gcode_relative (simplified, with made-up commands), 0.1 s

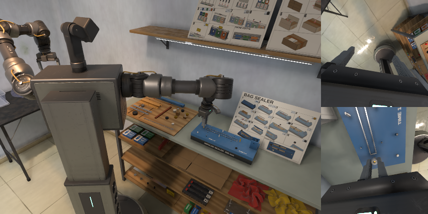R 244 -645 90, 0 0 -100, -77 64 0, 17. L 534 381 358, 0 0 -100, 0 -100 0, 110. Base. Camera -819 -331 864, 86 -2 -52, -3 -100 -1

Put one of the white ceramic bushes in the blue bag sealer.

T1 G91 G1 X-0.4 Y0.3 Z-4.8 A0.0 B0.0 C0.0 S13.3
